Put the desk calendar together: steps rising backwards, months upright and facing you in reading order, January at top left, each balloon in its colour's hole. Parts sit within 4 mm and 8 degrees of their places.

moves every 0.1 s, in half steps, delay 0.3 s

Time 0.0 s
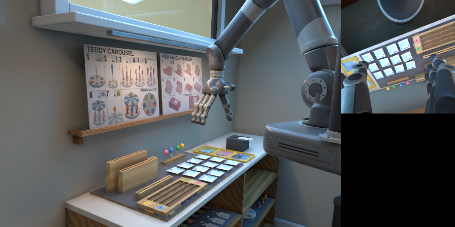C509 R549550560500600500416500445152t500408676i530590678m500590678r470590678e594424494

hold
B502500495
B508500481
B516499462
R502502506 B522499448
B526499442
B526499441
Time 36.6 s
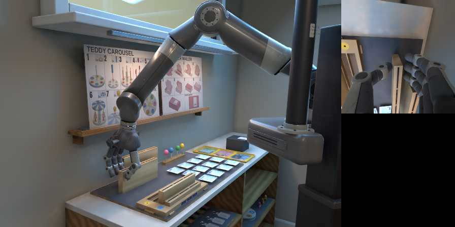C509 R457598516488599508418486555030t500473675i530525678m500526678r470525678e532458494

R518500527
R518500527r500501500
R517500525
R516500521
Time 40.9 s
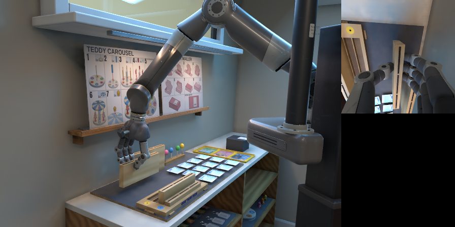C509 R467591520489599509418486556016t500479675i530518678m500518678r470518678e540448494

R583506440
R577504447503500497500
R557504464502502499500
R534508479498502501500
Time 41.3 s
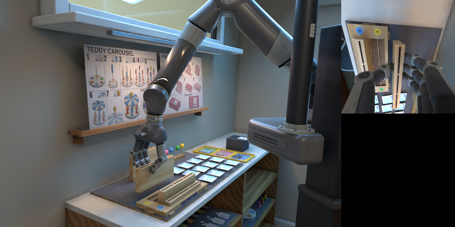C509 R486591508490599508417487555016t500479675i530518678m500518678r470518678e547439488

R515506489
R506502498
hold
hold
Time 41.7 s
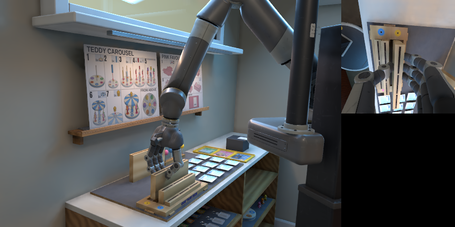C509 R497592501490599508418487556016t500479675i530518678m500518678r470518678e550437485

hold
R502498499
R502498499
hold
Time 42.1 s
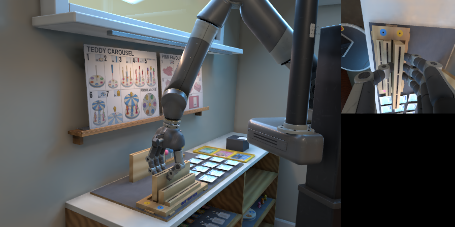C509 R497593501490599508418487556016t500479675i530518678m500518678r470518678e550437485

Ri500487495
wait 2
R502500499
R501502497
R501504497
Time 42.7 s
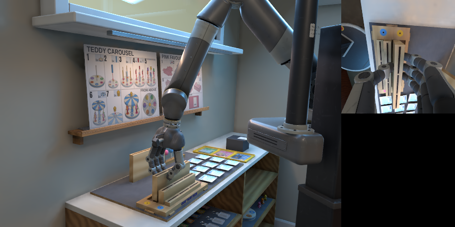C509 R497593501490599508418487556016t500479675i530518678m500518678r470518678e550437485

R500504500
R501504502
R503506501
R502506499
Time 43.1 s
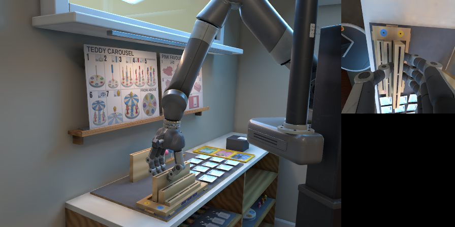C509 R497594500490599508418487555016t500479675i530518678m500518678r470518678e549437485

R500506500
R500506500
R500506500
hold
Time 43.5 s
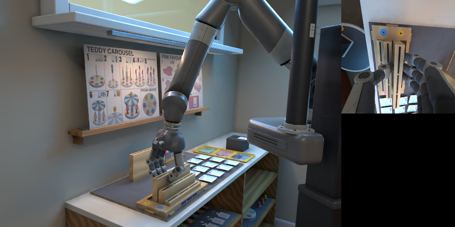C509 R497595500490599508418487555016t500479675i530518678m500518678r470518678e548438485

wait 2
R500500500t500512496i500493498m500494498r500493498
Rt500501500i500499500m500499500r500499500
Rt500499500i500501500m500501500r500501500
Rt500498500i500503500m500503500r500503500
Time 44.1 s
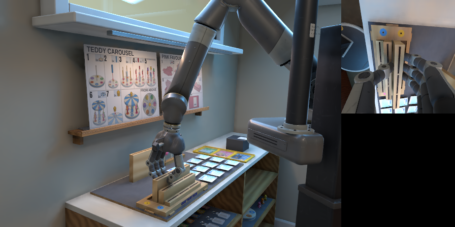C509 R497596500490599508418487555017t500478676i530518678m500519678r470519678e547439485

Rt500497500i500504500m500504500r500504500
Rt500495500i500506500m500506500r500507500
Rt500494500r500505500
Rt500497500
hold
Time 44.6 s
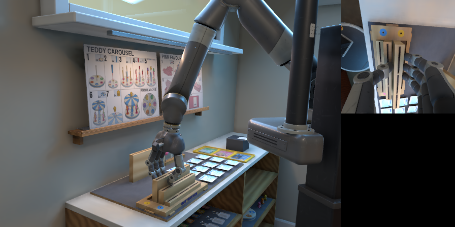C509 R497596500490599508418487555024t500475676i530522678m500522678r470522679e547439484

hold
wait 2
R502484499
R501468502
R498454516502500504500
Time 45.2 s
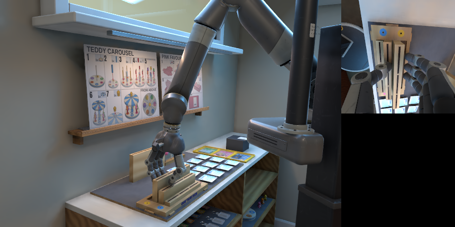C509 R497596500490599508418487555032t500471676i530526678m500526678r470526679e547439484

R494450537503500507500i500501500m500501500r500501500
R489460564507500510500
R484476588510500513500
R480488598511500515500
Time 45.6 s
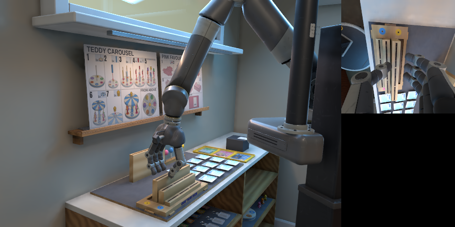C509 R496587504487599509418484555032t500471676i530526678m500526678r470526679e554434485

R480496600512502517500
R480500600512502517500
R480500598512502517500
R480500600512502519500
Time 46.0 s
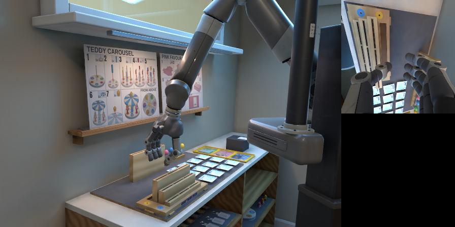C509 R492584525477596517421471554033t500471676i530527678m500527678r470527679e556433492

R481500598512500517500
R475502592509500516500
R471506583508502514500
R471506558
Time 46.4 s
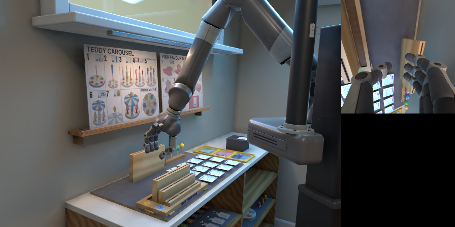C509 R487583547465590525426457551033t500471676i530527678m500527678r470527679e555437501

R475506533504500505500
R484504513
R493500503
hold
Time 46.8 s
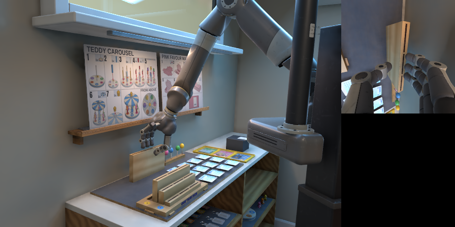C509 R481585561460587529429450550033t500471676i530527678m500527678r470527679e552442509

hold
hold
hold
hold
R496504506497500497500
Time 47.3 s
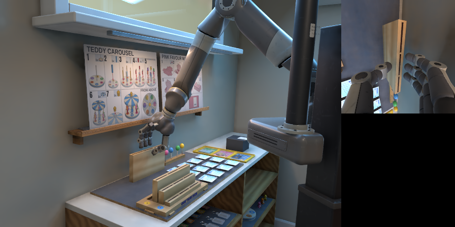C509 R480585561459586529429450550033t500471676i530527678m500527678r470527679e552442509

R491508510495500493500
R491510510494500492500
R492510506494500492500
R494512502494500492500
R499512503494500492500t500505500i500496500m500496500r500494500
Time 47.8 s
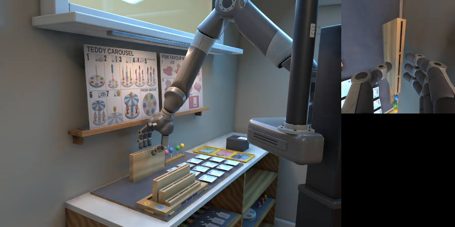C509 R479586563462588527428453551033t500471676i530527678m500527678r470527679e552444513

R498508501496500495500i500495500m500495500
Rt500501499i500499500m500499500r500498499
R502502499499500498500t500505498i500497499m500497499r500497498
Rt500511496i500495498m500495498r500494498
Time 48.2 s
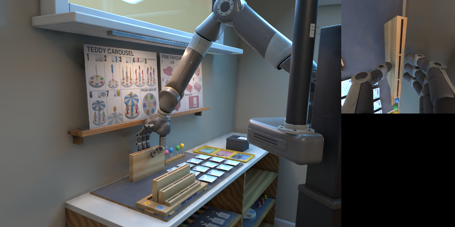C509 R478589563468592523425460553029t500473676i530525678m500525678r470524679e551447516

Rt500519493i500490497m500490497r500490497
Rt500522491i500488496m500488496r500487496
R499496498m500489497
R501492497
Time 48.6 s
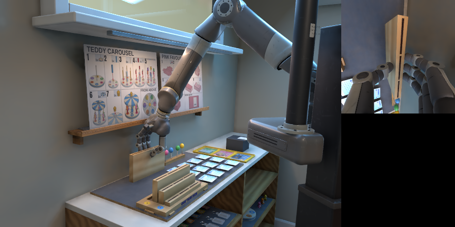C509 R478589563469592523425461553021t500478675i530522677m500522677r470521677e551447517

R507486495i500490497
R512480493t500521491i500490497
R519474488
R522472486
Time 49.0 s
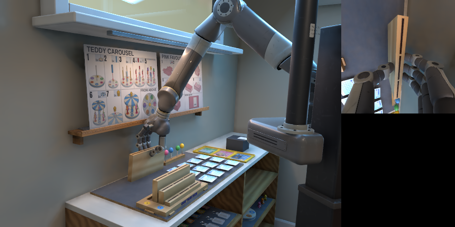C509 R478589563469592523425461553017t500479674i530520677m500519677r470519677e552446516

R520478487
R513484490
R505492496
hold
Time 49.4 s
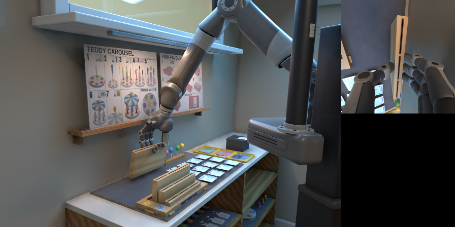C509 R482583560468592523425461553017t500479674i530520677m500520677r470519677e556441513

hold
hold
R506496484
R512496467497500497500
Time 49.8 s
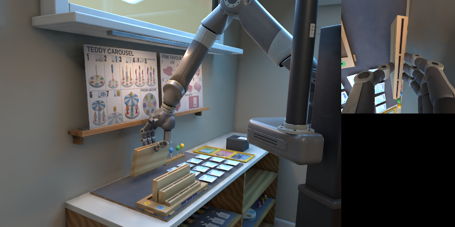C509 R483582559469592523425461553017t500479674i530520677m500520677r470519677e557440513

R517496444496498495500
R521494428495498493500
R525494413494498492500
R526494410493498490500
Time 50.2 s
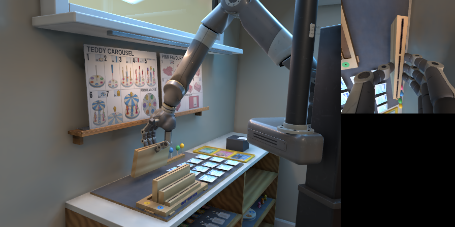C509 R485582554470593521424463554017t500479674i530520677m500520677r470519677e557438509

R528496409493498490500
R528496409493496490500
R528498414493498490500
R527500423494498492500
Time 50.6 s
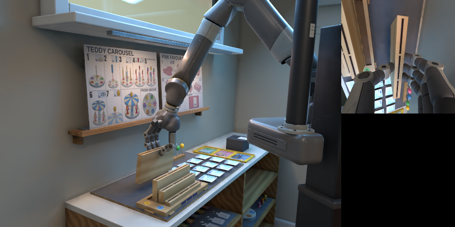C509 R491581535475595517421470554017t500479674i530520677m500520677r470519677e559433499

R525506448495498493500
R520512472
R512510488
hold
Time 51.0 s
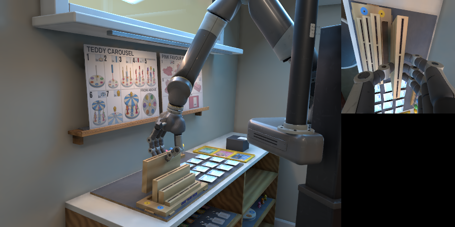C509 R497582517481597512418478553017t500479674i530520677m500520677r470519677e560431492

hold
hold
hold
hold
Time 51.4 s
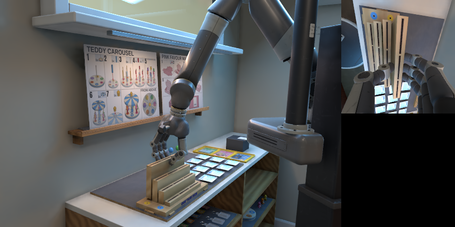C509 R499583515482598512418479553017t500479674i530520677m500520677r470519677e560431491

hold
R502500499
R502502499
R502502499
R502502499
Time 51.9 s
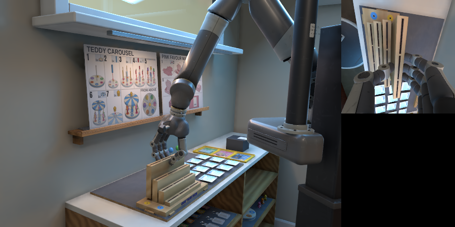C509 R499584515482598511418479553017t500479674i530520677m500520677r470519677e559431491

R502504499
R500506500
R500506500
R500506500
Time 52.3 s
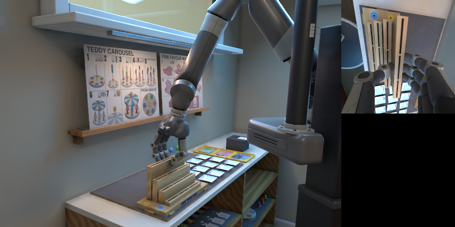C509 R499585515482598511418479553017t500479674i530520677m500520677r470519677e559431491

R502506499
R500504500
R500502500t500520492i500489496r500489496
hold
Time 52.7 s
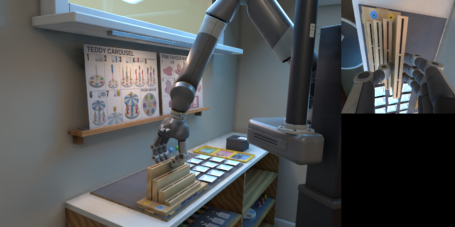C509 R499587514482598511418479553017t500479674i530520677m500520677r470519677e557432491

hold
R500500500t500515494i500492497m500492497r500492497
Rt500505498i500497499m500497499r500497499
Rt500499500i500501500m500501500r500501500
Rt500498500i500502500m500502500r500502500
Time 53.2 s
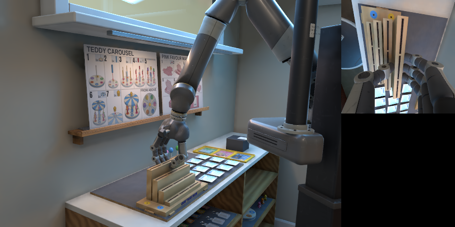C509 R499587514482598511418479553017t500479675i530520677m500520677r470519677e557433492

Rt500497500i500503500m500503500r500503500
Rt500497500i500503500m500503500r500503500
R502500499499500498500
Rr500502500
Rt500498500i500502500m500502500r500502500
Rt500497500r500502500
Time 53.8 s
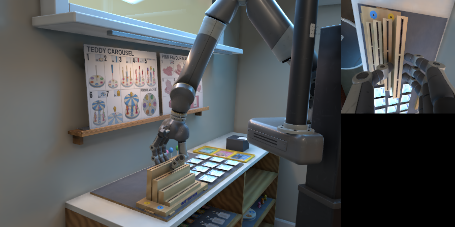C509 R499587514483598511418479553026t500475675i530524677m500524677r470523677e557433492

Rt500497501m500502501r500502501
Ri500501501
hold
R500496500
R500482500
R502468504
R514458522
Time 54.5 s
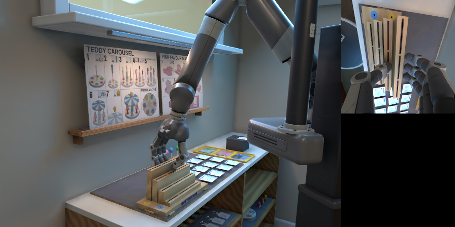C509 R499587514483598511418480554032t500471676i530526678m500526678r470526678e557433492

R528458544t500496500i500504500m500504500r500504500
R543472569t500491500i500509500m500509500r500510500
R553486586m500509500
R556494593497500499500
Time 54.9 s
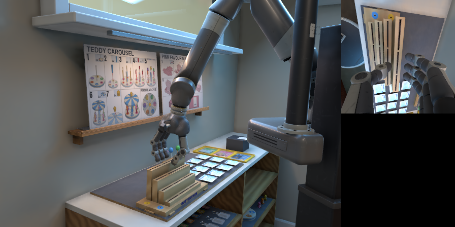C509 R501580518483598511418479553032t500471676i530527678m500526678r470526678e565428494

R557494595
R559492594499502498500
R558492593
R556496593
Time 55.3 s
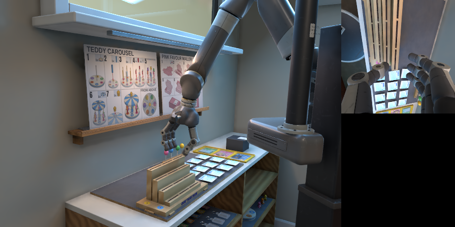C509 R513577537483598510418480554049t500463676i530535678m500535678r470536678e575427506

R559502594499500498500
R558508593
R557516591
R555522592499502498500
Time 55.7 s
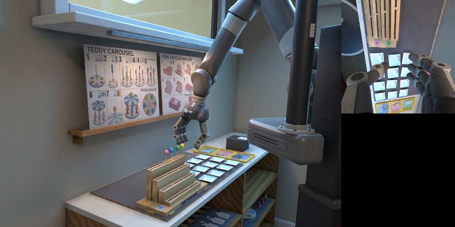C509 R526575557484598510418481554050t500462676i530535678m500536678r470536678e583428516

R555530592
R554536590
R555538587
R555538585502500499500
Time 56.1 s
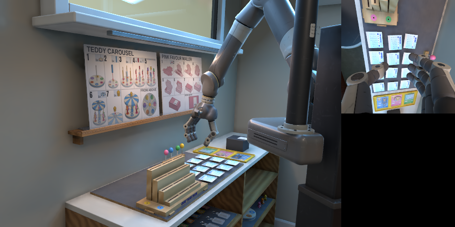C509 R538579578485599509418483555050t500462676i530535678m500536678r470536678e589434529

R554538588
R554538588501502497500
R555540585
R550544581
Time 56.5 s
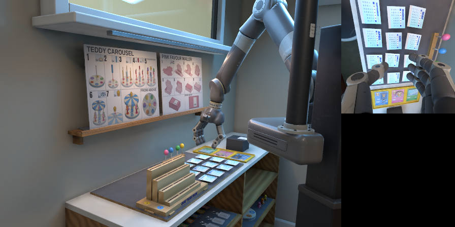C509 R550588597486599509418483555050t500462676i530535678m500536678r470536678e596443543

R544546570
R528544544
R511538519
R502522506
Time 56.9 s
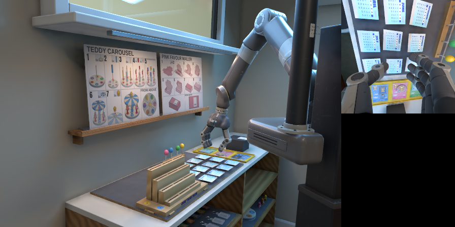C509 R562598616487599508418484556050t500462676i530535678m500536678r470536678e601456554

R500508500
R500500500500500500500
R499500498
hold
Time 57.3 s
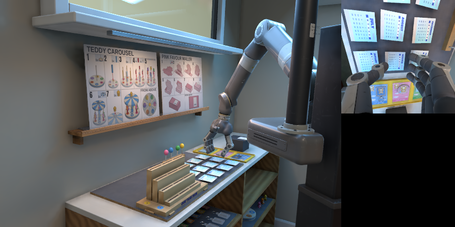C509 R565604620487599509418484555050t500462676i530535678m500536678r470536678e602460557

hold
hold
R499512503
R499524503
R501524502
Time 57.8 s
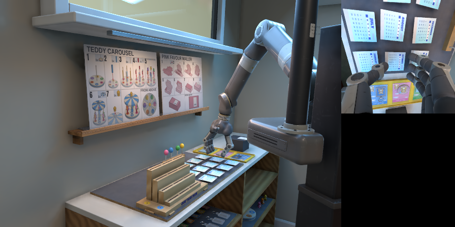C509 R565605620487599509418484555050t500462676i530535678m500536678r470536678e602460557

R501516502
R496508502
R491504504
R493504503
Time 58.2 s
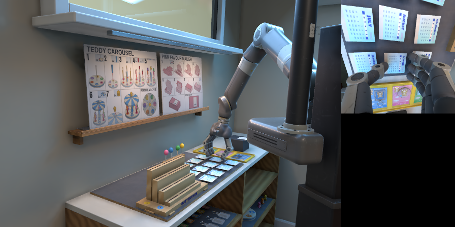C509 R565609621487599509418484555050t500462676i530535678m500536678r470536678e601464559

R498506501
R500506500
hold
R498502501t500499500
